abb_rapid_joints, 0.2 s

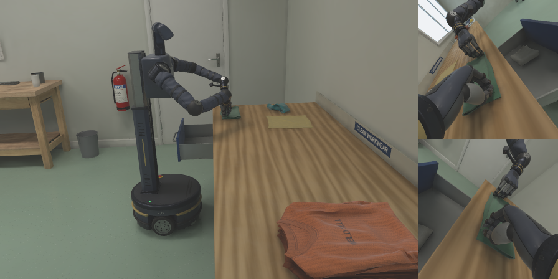R joints 50 32 -65 98 88 -56 -43, 459 4 826, -1 19 -98, -3 98 19, 0, tips 16 43 123, 22 57 126, 4 55 125, -12 50 122, -28 52 109. L joints 60 65 -81 97 124 -54 -78, 455 231 826, 0 -18 -98, -3 98 -18, 0, tips 16 -47 121, 21 -56 124, 4 -55 125, -12 -52 122, -27 -55 110. Torso joints 664. Base. Camera 479 -2319 1490, -5 94 -34, 100 4 -4
T_ROB_R: MoveAbsJ [49.7,32.3,-65.5,97.9,87.9,-56.3,-43.0], vmax, fine, tool0;
T_ROB_R: g_MoveTo 0.0;
T_ROB_R: Set_thumb [15.9,43.0,122.7];
T_ROB_R: Set_index [21.8,57.3,125.6];
T_ROB_R: Set_middle [3.5,55.3,125.4];
T_ROB_R: Set_ring [-12.4,50.5,121.7];
T_ROB_R: Set_little [-27.9,52.4,109.3];
T_ROB_L: MoveAbsJ [60.2,65.2,-80.9,97.3,124.0,-53.6,-78.2], vmax, fine, tool0;
T_ROB_L: g_MoveTo 0.0;
T_ROB_L: Set_thumb [15.7,-46.8,120.8];
T_ROB_L: Set_index [21.1,-55.6,124.2];
T_ROB_L: Set_middle [4.3,-55.0,124.7];
T_ROB_L: Set_ring [-12.4,-52.1,122.1];
T_ROB_L: Set_little [-27.2,-54.8,109.6];
Set_torso [664.4];
Set_base [0.0,0.0,0.0];

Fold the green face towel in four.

T_ROB_R: MoveAbsJ [49.6,32.6,-65.5,98.7,87.6,-56.1,-42.5], vmax, fine, tool0;
T_ROB_R: Set_thumb [16.7,55.1,117.7];
T_ROB_R: Set_index [20.8,47.6,122.4];
T_ROB_R: Set_middle [3.9,50.8,123.4];
T_ROB_R: Set_ring [-12.4,51.1,121.7];
T_ROB_R: Set_little [-27.8,52.3,109.3];
T_ROB_L: MoveAbsJ [62.0,66.3,-83.8,98.8,124.9,-52.2,-78.5], vmax, fine, tool0;
T_ROB_L: Set_thumb [16.7,-53.5,117.9];
T_ROB_L: Set_index [20.2,-50.4,122.0];
T_ROB_L: Set_middle [4.5,-52.3,123.4];
T_ROB_L: Set_ring [-12.5,-52.0,122.1];
T_ROB_L: Set_little [-27.3,-55.1,109.6];
